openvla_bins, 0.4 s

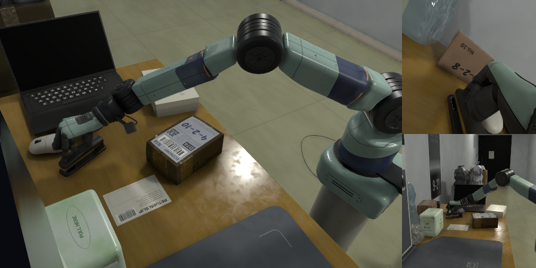R -363 63 890, -47 81 36, -70 -9 -71, 0, tips 21 44 80, 17 50 125, 6 44 74, -10 40 66, -22 39 60. Camera 712, 4 -74 -67

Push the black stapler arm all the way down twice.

161 102 94 145 148 112 0 128 128 128 128 127 128 128 128 128 128 128 128 128 128 128
